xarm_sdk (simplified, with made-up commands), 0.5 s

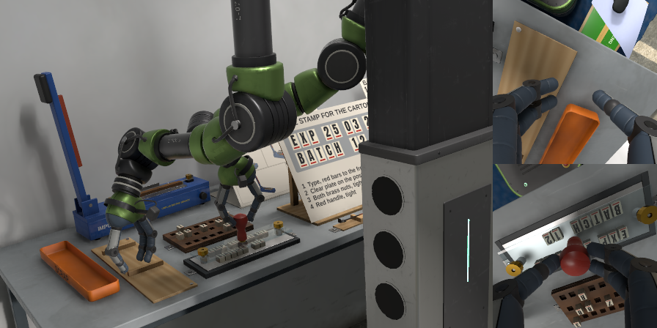R 402 70 90, 1 1 -100, 31 95 1, 30, tips 0 -25 145, 12 22 146, -12 22 147. L 372 364 88, -1 -1 -100, -35 94 0, 40, tips 0 29 146, 12 -27 146, -12 -28 147. Base. Camera -720 778 605, 80 -53 -28, -57 -82 -9
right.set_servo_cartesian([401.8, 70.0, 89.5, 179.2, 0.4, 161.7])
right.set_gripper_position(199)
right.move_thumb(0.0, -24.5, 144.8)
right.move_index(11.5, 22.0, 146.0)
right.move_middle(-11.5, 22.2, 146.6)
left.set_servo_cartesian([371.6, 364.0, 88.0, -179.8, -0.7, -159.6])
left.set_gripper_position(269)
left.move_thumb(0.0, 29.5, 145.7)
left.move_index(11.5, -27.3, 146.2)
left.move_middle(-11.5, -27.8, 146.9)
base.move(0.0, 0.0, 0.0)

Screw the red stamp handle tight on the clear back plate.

right.set_servo_cartesian([400.3, 70.6, 90.1, 179.9, -0.1, 85.6])
right.set_gripper_position(99)
right.move_thumb(0.0, -11.6, 140.7)
right.move_index(11.5, 14.3, 143.4)
right.move_middle(-11.5, 11.1, 143.7)
left.set_servo_cartesian([371.5, 363.7, 88.2, -179.8, -0.7, -159.5])
left.set_gripper_position(268)
left.move_thumb(0.0, 29.4, 145.8)
left.move_index(11.5, -27.1, 146.1)
left.move_middle(-11.5, -27.9, 146.4)
base.move(0.1, 0.0, 0.0)
